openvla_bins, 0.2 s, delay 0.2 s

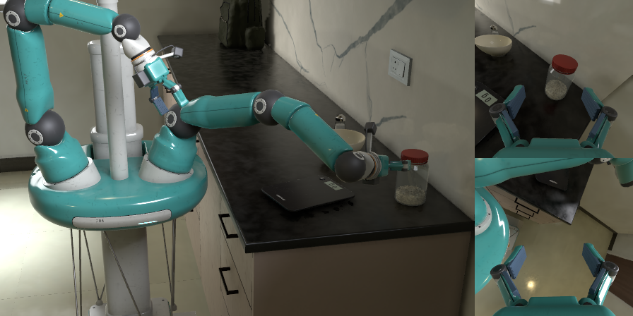R -158 -122 1619, 50 84 20, 54 -12 -83, 96. L 394 15 1671, 57 -3 82, 82 6 -57, 96. Camera 770, 0 -93 -37

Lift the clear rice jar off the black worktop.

134 129 134 131 141 126 255 131 147 136 144 134 130 255
